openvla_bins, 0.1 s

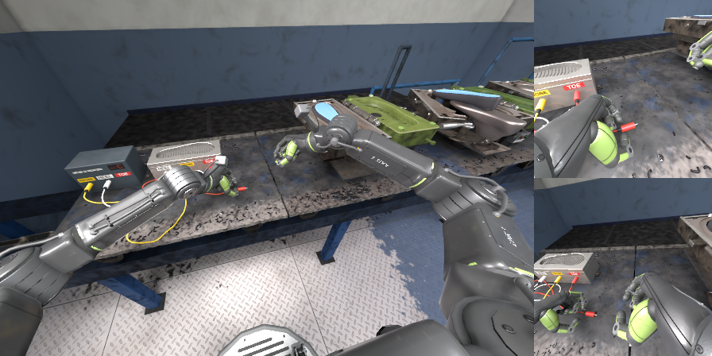R 26 -55 578, -65 64 41, -9 -60 79, 9, tips 17 30 106, 18 65 108, 6 43 74, -10 40 66, -21 40 59. L -103 36 623, 55 53 65, 20 67 -72, 10, tips 17 -29 106, 18 -66 108, 6 -44 74, -10 -40 66, -22 -39 60. Base. Camera 472, -1 -74 -68

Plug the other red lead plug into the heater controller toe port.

128 128 128 128 128 128 25 128 128 128 128 128 128 128 128 128 128 128 128 128 128 128 129 129 132 128 128 128 26 128 128 128 128 128 128 128 128 128 128 128 128 128 128 128 128 128 128
